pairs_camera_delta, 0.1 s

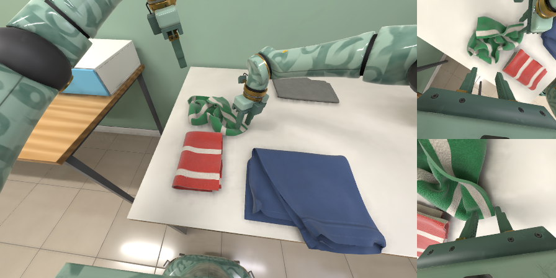R 132 -59 532, -7 65 76, 86 -34 37, 38. L -82 -239 417, 18 57 80, 27 76 -59, 42. Base. Head 6 51. Camera 407, 0 -62 -78

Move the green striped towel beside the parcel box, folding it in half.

R: position x=+0 y=+5 z=+6 rotation rx=+0.0 ry=-0.1 rz=+0.0 | L: position x=+0 y=+0 z=+0 | base forward=+0 left=+0 turn_left=+0.0
